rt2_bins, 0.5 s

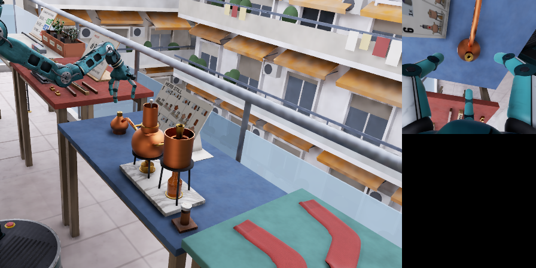R 370 512 198, 0 0 -100, -84 -54 0, 108, tips 0 -62 153, 54 31 153, -54 31 152. Base. Camera 1010 -1154 822, -12 91 -41, 98 17 11

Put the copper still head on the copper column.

0 128 128 93 128 128 128 69 128 128 128 128 128 128 128 128 128 128 128 128
